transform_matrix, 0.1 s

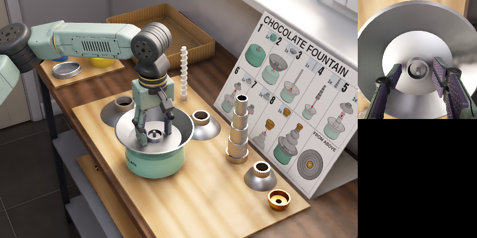R 700 -170 962, 0 0 -100, -97 26 0, 57. Base. Camera 95 -932 1767, 52 58 -62, 74 -67 0
matrix: -0.259 -0.966 0.002 0.700 -0.966 0.259 0.003 -0.170 -0.003 -0.001 -1.000 0.962; gripper: 0.057
base: 0.000 0.000 0.000

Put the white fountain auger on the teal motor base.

matrix: -0.259 -0.966 0.003 0.700 -0.966 0.259 0.003 -0.170 -0.003 -0.002 -1.000 0.971
